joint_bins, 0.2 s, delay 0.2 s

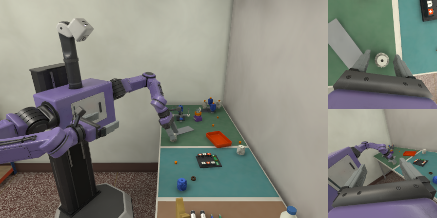R joints 151 87 36 132 13 -57 121, 363 -120 307, -3 100 -7, 99 2 -12, 94. L joints 117 90 53 140 32 88 45, 420 322 46, 41 11 -90, 26 -96 0, 67. Torso joints 571. Camera 948 -638 667, -49 78 -39, 85 52 -1

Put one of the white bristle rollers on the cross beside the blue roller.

128 128 128 128 128 128 128 255 128 128 128 128 128 128 128 182 128
